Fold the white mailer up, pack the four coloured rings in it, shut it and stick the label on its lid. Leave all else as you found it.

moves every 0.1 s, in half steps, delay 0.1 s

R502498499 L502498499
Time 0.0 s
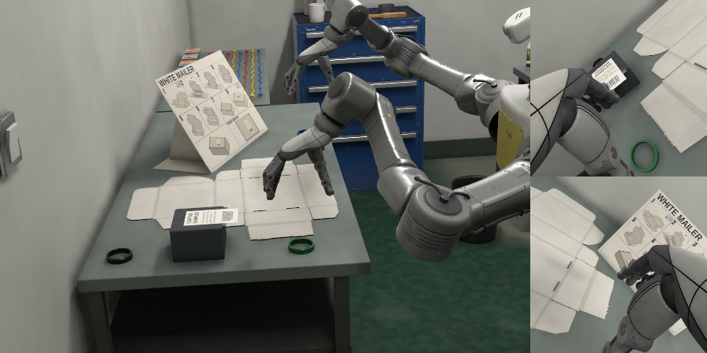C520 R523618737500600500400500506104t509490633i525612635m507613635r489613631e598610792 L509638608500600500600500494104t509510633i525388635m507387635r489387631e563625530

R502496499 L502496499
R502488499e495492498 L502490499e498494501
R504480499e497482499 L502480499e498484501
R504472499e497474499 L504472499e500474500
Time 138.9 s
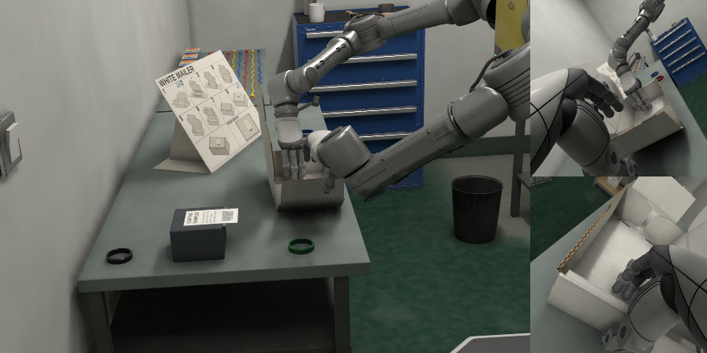C520 R509665709500600506505506400050t513516634i525583635m506582635r488580631e566589787 L522632617489584552517554417069t512492634i525407636m507406635r489406631e600568537

Rt501509499
Rt501508499
L502514500506500502500t501496500i500503500m500503500r500503500
L502542500514500504500t501495500i500506500m500507500r500505500
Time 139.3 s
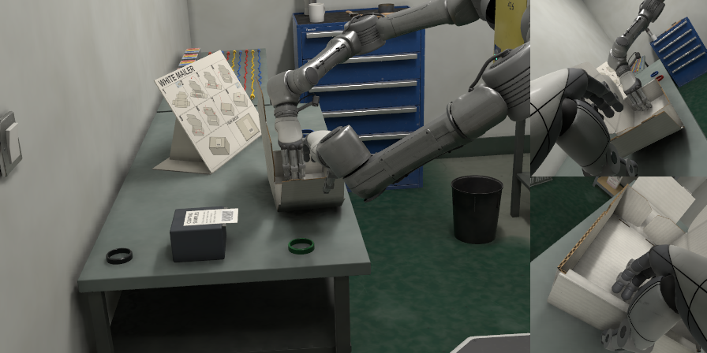C520 R509665709500600506505506400050t513517634i525583634m506582635r488580631e566589787 L522632617489585552517553417069t512492634i525407636m507406635r489406631e600568537

L502562502520500504500t501495500i500509500m500505500
L500566506522500504500t501495500i500504500m500505500r500505500
L500562510520500504500t501496500i500504500m500505500r500505500
Rt501509499 L500558516516500504500t501496500m500504500r500505500
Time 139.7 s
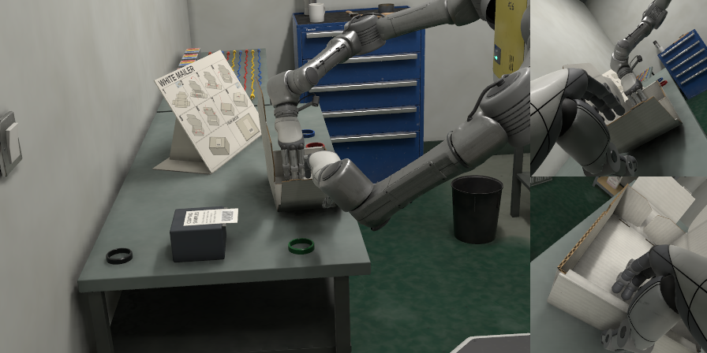C520 R509665709500600506505506400050t513517634i525583634m506582635r488580631e566589787 L522644618487576563515565425057t513486634i524414636m507412635r489411631e599582540

L500546526514498504500t500493499i500506499
L500532534510498502500t500500501i500501500r500501500
L498514538506500500500t500496500i500503500m500502500e484524520
L496494538504500502500t500502500i500498500m500501500e482508514
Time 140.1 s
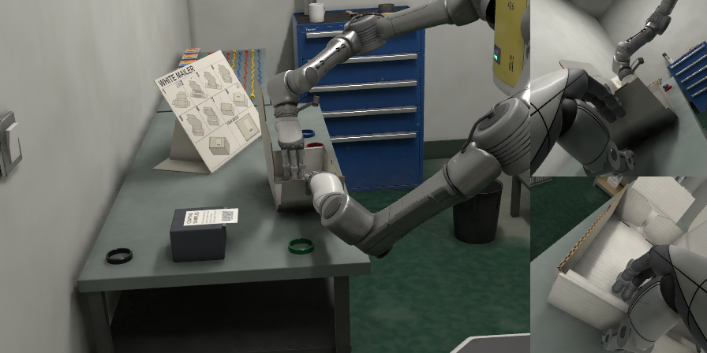C520 R509665709500600506505506400050t513517634i525583634m506582635r488580631e566589787 L521654623485568571514573433047t514481634i524419635m507416635r489416631e598594545

L498480540
L500474542502500500500t500502500m500499500
L498472544m500498500
L496474546502500500500
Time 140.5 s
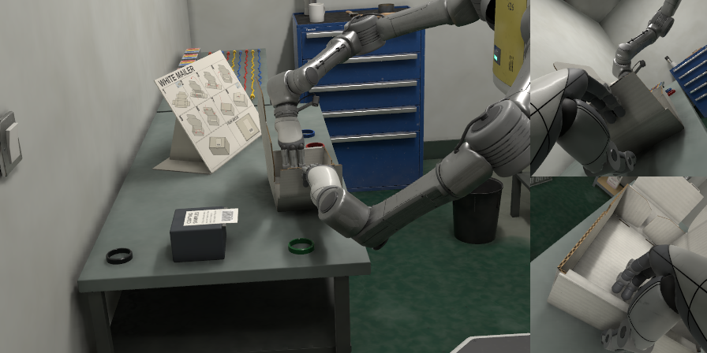C520 R509665709500600506505506400050t513517634i525583634m506582635r488580631e566589787 L520650633485566573514575435049t513482634i524417635m507417635r489416631e595595547

L496478550504500502500
L496482554504500502500
L498488544
L500492522502500500500m500501500
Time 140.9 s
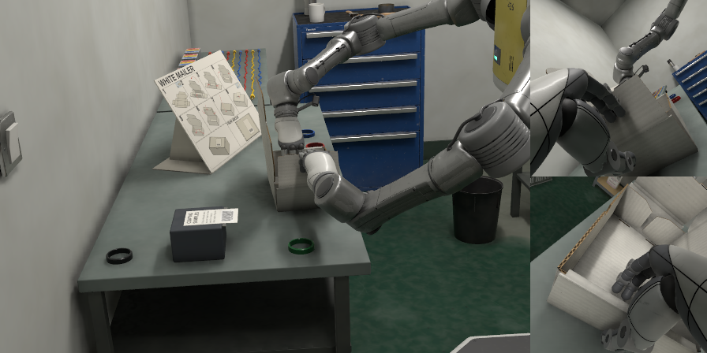C520 R509665709500600506505506400050t513517634i525583634m506582635r488580631e566589787 L519646644485565575513576437049t513482634i524417635m507416635r489416631e593597549

hold
Li501499500
L502500500
L500502514496502500500i501498501
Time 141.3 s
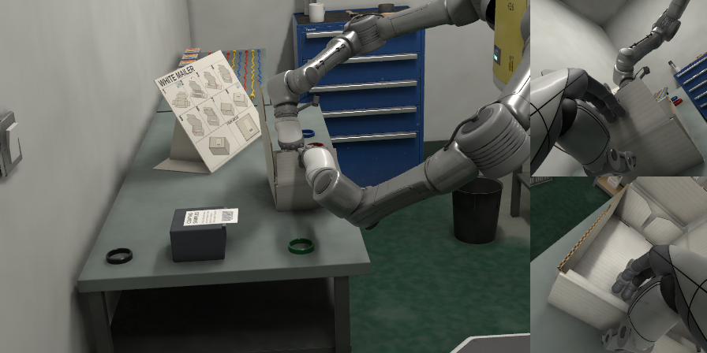C520 R509665709500600506505506400050t513517634i525583634m506582635r488580631e566589787 L519646646485564575513577437049t513482634i525417635m507417635r489416631e593597550

L496502538488508498500
L492502550478510496500
L494504546468508496500
L498506534464504496500
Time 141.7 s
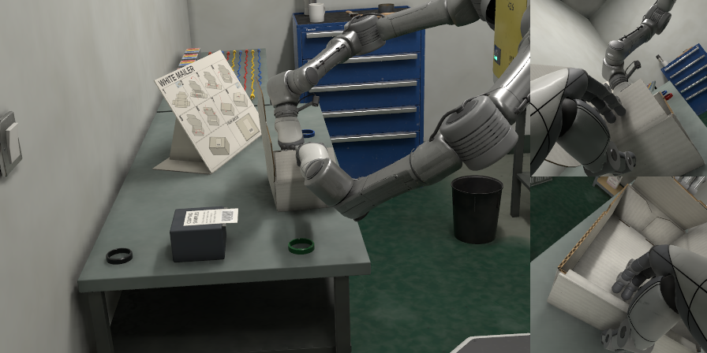C520 R509665709500600506505506400050t513517634i525583634m506582635r488580631e566589787 L517647654491575565511566426050t513482634i525416636m507417635r489416631e584591554

L500506528464502496500i499500500
L500506522464502496500
L500508520462500496500
L500512516462500494500m500498501
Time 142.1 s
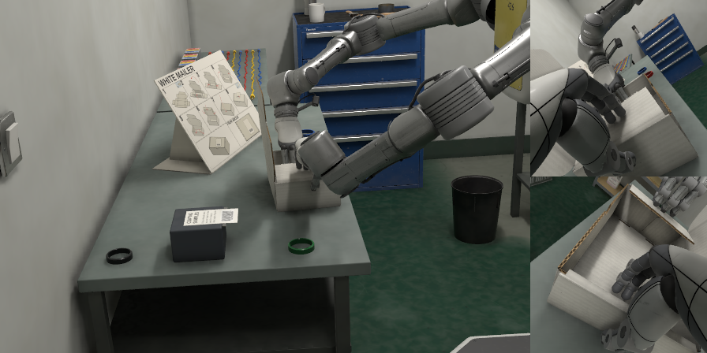C520 R509665709500600506505506400050t513517634i525583634m506582635r488580631e566589787 L517650658494590542512543410049t513482634i525416636m507418635r489416631e575577559

L500512514464500494500
L500514512462500496500m500498501
L500518508462500496500
L500524504466500496500
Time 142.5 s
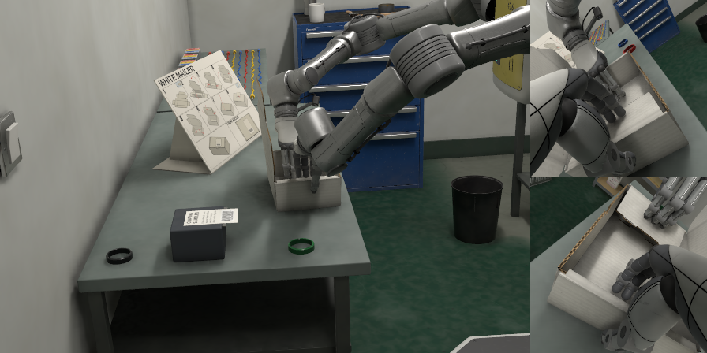C520 R509665709500600506505506400050t513517634i525583634m506582635r488580631e566589787 L517653659497598519513519403050t513482634i524416636m507416635r489416631e567564567

L500534500470500496500
L502530498478500498500
L502514498i500500499
Lm500501500
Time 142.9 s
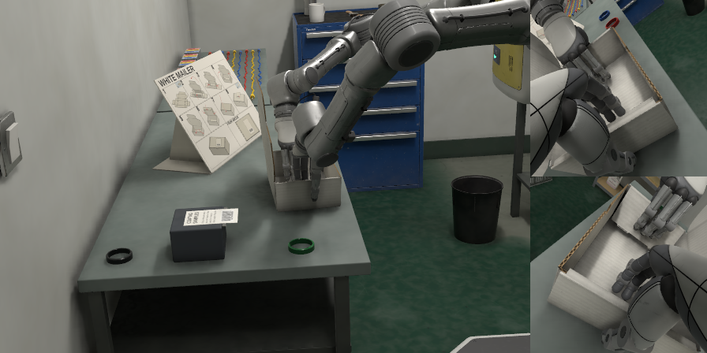C520 R509665709500600506505506400050t513517634i525584634m506583635r488580631e566589787 L517659659499600501514501401051t513482634i525416636m507415636r489416631e559554580

Rt500508500
Rt500507500 Li501501500m500502500
Rt500507500 L500502498t500497500i501500500m500501499r500504500
Ri500498501 L498504496t501495500r500505500
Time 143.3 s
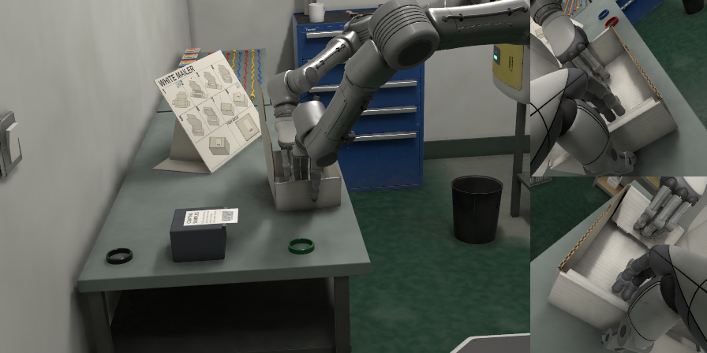C520 R509665709500600506505506400050t513517634i525584634m506583635r488580631e566589787 L517659658499600501514501401051t513482634i525415635m507415636r489416631e559554580

Rt500505500i500499501m500500501 L494504496500502500500m500501500r500505500
L494504494t501496500i499500500m500500501r499500500
Rt500504499m500501500 L494506494t501497500r500499500
Rt500503499i500500501 L494506494498502500500t500497500
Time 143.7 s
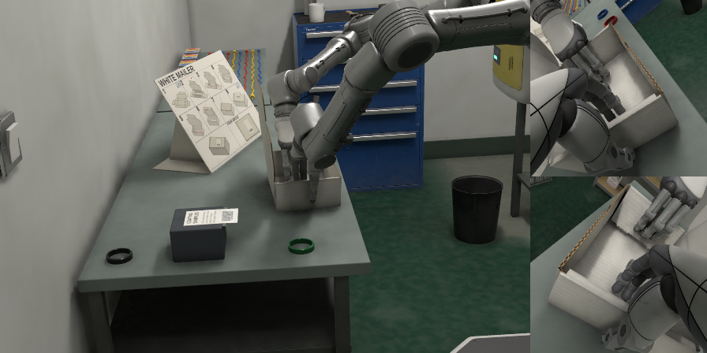C520 R509665709500600506505506400050t513517634i525584635m506582635r488580631e566589787 L516660658499600501512501401046t514477634i525415635m507415636r489418632e559555580

L494504494t500497500
Rt500503500i500501500m500501500 L494504496t500497500m500500499
R504506504502498500500t500504500i500501500 L494506496
R504498510502494500500 L494506494t500498500
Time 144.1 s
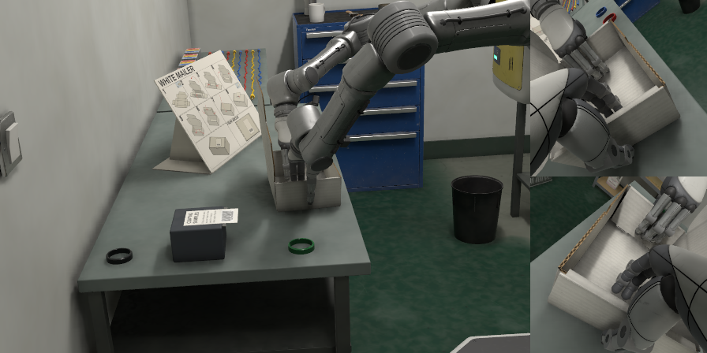C520 R509665709500600506506506400051t513517634i525585635m506584635r488580631e567589788 L514661657499600500511500401043t515473634i525415635m507414635r489417632e558556581

R502476514504494500500t500506500i500497500m500499500 L496504494500502500500t500498500
R502446512t500499500i500498500m500500501r500505500 L496504494t500498500
R502426506502498502500 L496504496t500498500
R504422500500498500500i500501500 L498504496500500500500t500498500
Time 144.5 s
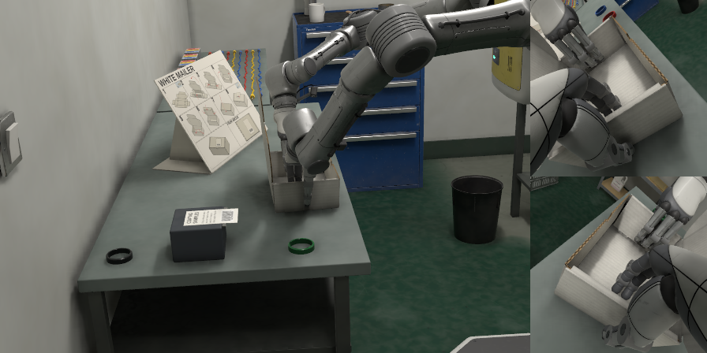C520 R509656711499600507509507401047t513520634i525583635m506584636r488583631e567584791 L512663656499600500510500401040t515471634i525415635m507414635r489417632e558557581

R506422498496500498500m500500499r500501500e496462508 L498504496
R510424498490502498500e506468518 Lt500498500
R514430498480504498500e514480526
R522446498472506498500e524500532 L502498500500500500500t500498500
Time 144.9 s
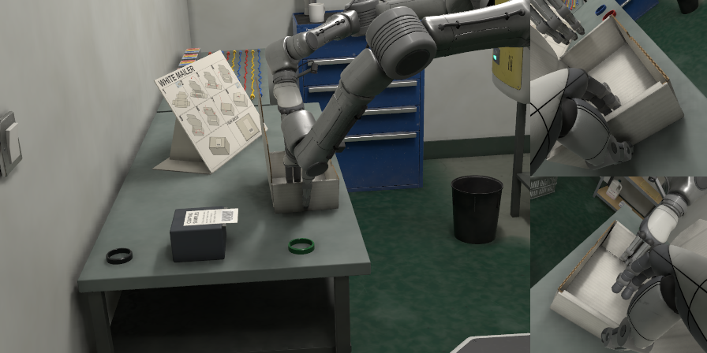C520 R510641711500600501508501400049t513518634i525584635m506584635r488584631e567578794 L512663655500600500510500401039t515469634i525415635m507414635r489417632e558558581

R524454498468508498500 Lt500497499i500503500m500501500
R524458498468508498500 Lt501484495i499511499m500505499r500503499
R520468498476504498500 Lt503471489i499518497m499509498r500505499
R510484498488502498500 Lt503468487i499519496m499510498r500506499
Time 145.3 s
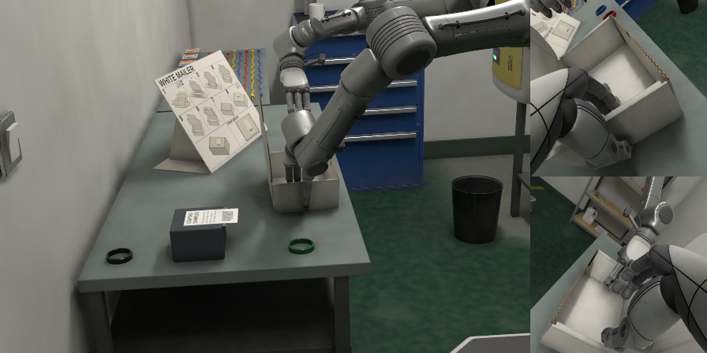C520 R515630709500597478503478403049t513518634i525584635m506584635r488584631e576578804 L512663655500600500510500401025t517460632i524420635m507419634r489419631e558558581

Lt501475489i499519495m500509498r500505500
L502500498t501477490i499520495
Lt501477490m500508499r500505499
Lt501476489m500508498r500505499
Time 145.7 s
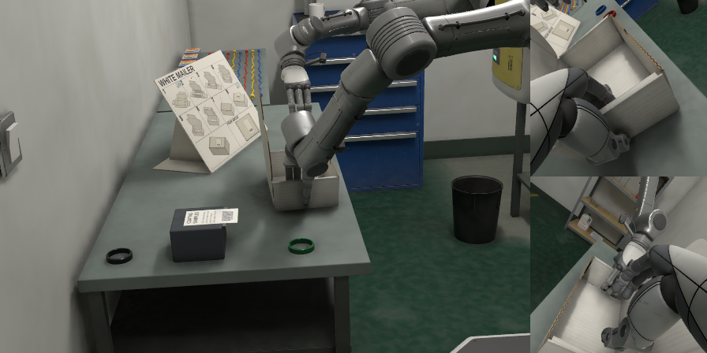C520 R515630709501597476502476403049t513518634i525584635m506584635r488584631e576579804 L512663655500600500510500401019t517458631i525423634m507422634r489422631e558558581

Lt500476490i498518496m500507499r500504499
R506498500 L504496500t500478490i498517495m500507498r500504500
Lt499479491i498517495
Lt499481491i498517495m499506499r499503500
